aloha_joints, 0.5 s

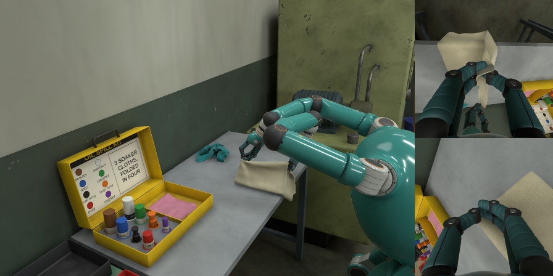R joints 128 39 -84 85 76 -71 -146, 637 41 974, 53 13 -84, -58 -67 -47, 0, tips 0 -2 143, 12 -2 144, -12 4 147. L joints 133 48 -77 123 96 -98 14, 405 45 975, 32 15 -94, -3 99 15, 0, tips 0 1 145, 12 -3 146, -12 -2 147. Torso joints 385. Base. Camera 0 1317 1643, 51 -78 -37, -85 -53 -6
[2.321, 0.830, -1.339, 2.151, 1.673, -1.705, 0.250, 0.00, 0.000, 0.001, 0.145, 0.012, -0.003, 0.146, -0.012, -0.002, 0.147, 2.238, 0.686, -1.461, 1.485, 1.332, -1.241, -2.550, 0.00, 0.000, -0.002, 0.143, 0.012, -0.002, 0.144, -0.012, 0.004, 0.147, 0.385, 0.000, 0.000, 0.000]

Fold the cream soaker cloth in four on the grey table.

[2.314, 0.775, -1.345, 2.098, 1.680, -1.702, 0.249, 0.00, 0.000, -0.030, 0.122, 0.012, 0.023, 0.130, -0.012, 0.024, 0.131, 2.210, 0.736, -1.454, 1.523, 1.334, -1.218, -2.565, 0.00, 0.000, 0.024, 0.124, 0.012, -0.020, 0.133, -0.012, -0.023, 0.131, 0.385, 0.000, 0.000, 0.000]
